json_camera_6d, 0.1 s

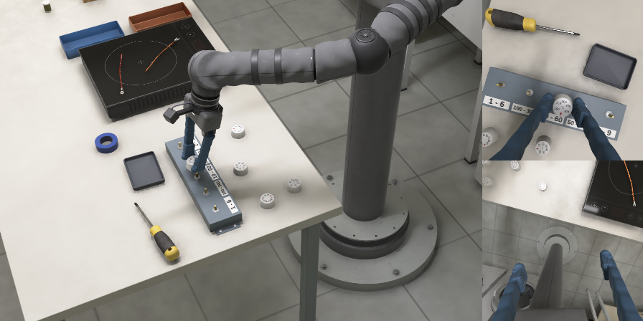R 80 -451 1832, 4 71 71, -75 -45 49, 124. L -112 -2 1770, -18 78 60, -51 -60 62, 33. Camera 1327, -4 -71 -71
{"right": {"position": [0.080, -0.451, 1.832], "rotation": [-0.666, 0.548, -0.506, -0.745, -0.448, 0.495], "gripper": 0.124}, "left": {"position": [-0.112, -0.002, 1.770], "rotation": [-0.840, 0.195, -0.505, -0.511, -0.595, 0.620], "gripper": 0.033}}

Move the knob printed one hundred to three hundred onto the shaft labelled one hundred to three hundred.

{"right": {"position": [0.080, -0.451, 1.832], "rotation": [-0.666, 0.549, -0.506, -0.745, -0.448, 0.494], "gripper": 0.124}, "left": {"position": [-0.099, 0.018, 1.747], "rotation": [-0.968, -0.066, -0.243, -0.127, -0.706, 0.697], "gripper": 0.000}}
